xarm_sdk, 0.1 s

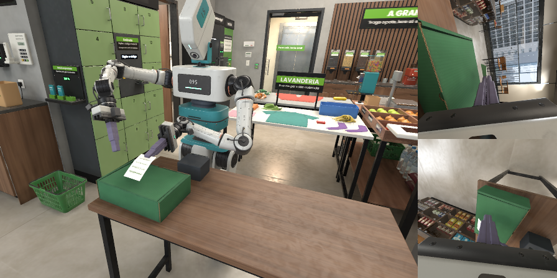R 614 -61 188, 27 43 -86, -94 -9 -33, 0. L 564 64 166, 97 7 -24, 24 1 97, 0. Base. Camera 1146 661 558, -81 -46 -36, -50 87 2
right.set_servo_cartesian([613.8, -61.1, 188.2, -158.8, 22.6, -76.1])
right.set_gripper_position(0)
left.set_servo_cartesian([564.0, 63.9, 165.9, 104.1, -0.3, 94.2])
left.set_gripper_position(1)
base.move(0.0, 0.0, 0.0)

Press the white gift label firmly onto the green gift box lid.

right.set_servo_cartesian([621.4, -42.7, 185.3, -159.2, 21.6, -77.2])
left.set_servo_cartesian([562.0, 63.2, 158.4, 106.1, -0.2, 94.2])
left.set_gripper_position(0)
base.move(-0.2, 0.0, 0.0)
